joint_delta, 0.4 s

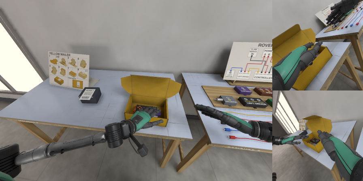R joints 1 27 23 103 98 -89 -7, 391 -250 944, -26 83 -50, 92 37 13, 29, tips 56 104 74, 27 143 97, 4 153 102, -18 145 98, -40 124 85. L joints 32 46 -64 129 3 -48 55, 404 -7 883, 28 -29 -91, -79 47 -39, 33, tips 67 -93 82, 26 -138 103, 4 -144 111, -17 -136 106, -38 -113 95. Torso joints 280. Base. Head 8 35. Camera 126 12 1344, 76 11 -64, 14 -99 -1

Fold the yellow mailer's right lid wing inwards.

R515500494483506502527499t500500500m500500500r500500500l500501499 L498491497491493502500496t488489493i500493492m500491492r500492492l498490490
